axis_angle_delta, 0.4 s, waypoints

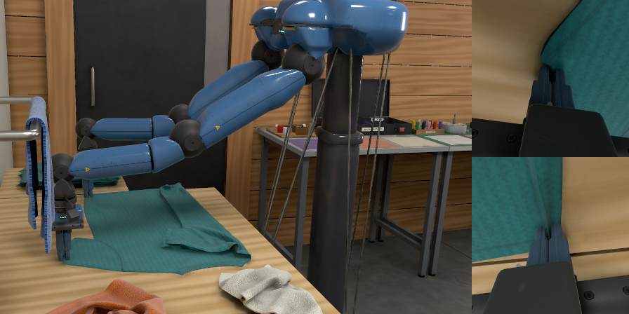R 683 -210 814, 0 0 -100, 97 22 0, 5. L 691 302 814, 0 -1 -100, -97 -22 0, 5. Base. Camera 491 1613 1384, -17 -96 -23, -99 16 4

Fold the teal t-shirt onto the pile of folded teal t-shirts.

right position: -0.4 -0.1 0.4; rotation: 0.27 -0.96 0.00 2.3; gripper: 0.0
left position: -0.9 -0.2 1.6; rotation: 0.27 -0.96 0.00 3.7; gripper: 0.7
base: 0.0 0.0 0.0
